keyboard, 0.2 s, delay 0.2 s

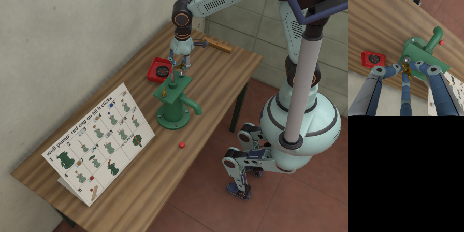R 30 897 932, 1 100 1, -53 1 -85, 13, tips 0 -12 146, 14 8 146, -13 8 146. Base. Camera 1897, 0 80 60, 100 0 0

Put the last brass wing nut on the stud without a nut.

> f4 x13
